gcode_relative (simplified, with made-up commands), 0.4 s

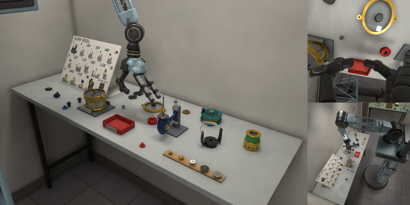R 598 -37 108, -14 0 -99, 17 -99 -2, 25, tips 0 -25 157, 30 125 157, 0 23 160, -30 125 157. Base. Camera -221 -830 619, 70 56 -44, 63 -78 0

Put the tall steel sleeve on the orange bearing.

G91 G1 X15.9 Y57.0 Z-36.4 A-3.1 B1.4 C-18.4 S24.9
